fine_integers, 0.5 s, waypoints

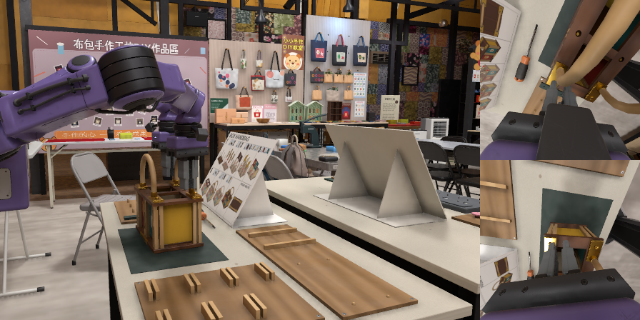R 488 -136 164, 0 0 -100, -97 -23 0, 14. L 503 64 162, -1 0 -100, -97 -23 1, 14. Base. Camera 143 -1082 363, 46 88 -14, 89 -46 0
48776,-13566,16379,-24584,19542,-2,1378,50324,6435,16236,24614,-19391,-101,1399,0,0,0

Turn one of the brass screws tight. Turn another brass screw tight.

50827,-13781,15923,-26518,16883,-92,1378,52496,6234,15755,26502,-16825,-129,1399,17,1,-4
